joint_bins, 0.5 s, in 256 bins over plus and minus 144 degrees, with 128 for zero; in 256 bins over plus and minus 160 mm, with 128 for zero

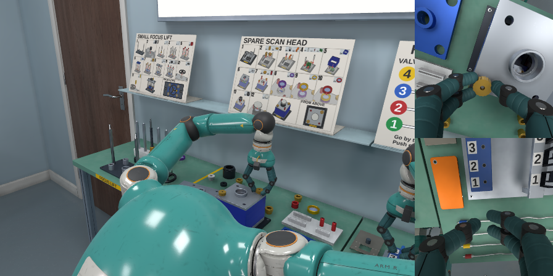R joints 121 119 -60 120 -62 106 -54, 367 -401 157, 1 0 -100, -1 -100 0, 7, tips 0 -13 146, 12 12 147, -12 12 147. L joints 134 49 -65 105 -71 103 -164, 440 24 133, 0 0 -100, -29 96 0, 17, tips 0 18 145, 12 -16 146, -12 -17 146. Torso joints 276. Base. Camera -383 -443 651, 72 61 -34, 65 -76 0

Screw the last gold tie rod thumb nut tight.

128 128 128 128 128 128 128 15 128 128 128 128 128 128 128 128 128 131 129 124 128 130 125 159 44 128 134 129 128 125 129 128 123 129 128 128 128 128
